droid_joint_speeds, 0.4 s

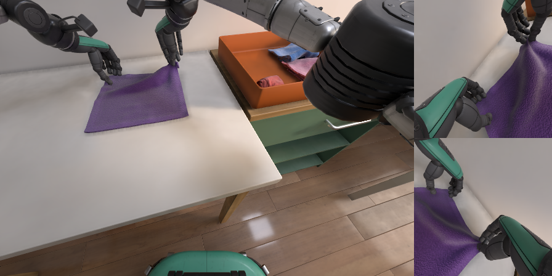R joints 119 -4 -89 42 88 -57 10, 733 116 851, 4 1 -100, 80 60 4, 0, tips 15 40 124, 16 57 125, 4 53 126, -13 48 122, -27 50 109. L joints -40 124 57 86 92 -46 23, 697 308 819, 2 -1 -100, -99 14 -3, 36, tips 15 -21 124, 21 -72 125, 4 -72 125, -13 -72 122, -27 -75 109. Torso joints 82. Base. Head 0 32. Camera 245 0 1088, 59 0 -80, 0 -100 0

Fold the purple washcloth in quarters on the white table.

[0.00, -0.01, 0.00, -0.02, 0.00, 0.00, -0.01, 1.00, 0.000, 0.000, 0.000, 0.000, 0.000, 0.000, 0.000, 0.000, 0.000, 0.000, 0.000, 0.000, 0.000, 0.000, 0.000, -0.02, 0.01, -0.01, -0.01, 0.00, 0.03, 0.00, 0.64, 0.000, -0.005, 0.000, 0.000, 0.004, 0.000, 0.000, 0.005, -0.002, 0.000, 0.006, 0.000, 0.000, 0.005, 0.001, 0.000, 0.000, 0.000, 0.000, 0.00, 0.00]
